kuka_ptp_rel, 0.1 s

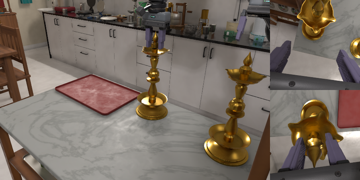R joints 107 -6 -128 82 -52 22 -7, 487 37 304, 0 0 -100, 12 -99 0, 42. L joints -2 23 2 134 50 -115 145, 414 370 368, 41 4 -91, 8 -100 -1, 94. Torso joints 617. Base. Camera 1177 525 524, -68 -58 -44, -65 76 1

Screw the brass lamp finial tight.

R: PTP_REL {A1 -0.01, A2 -0.01, A3 0.01, A4 0.08, A5 -0.08, A6 -0.05, A7 -12.75}
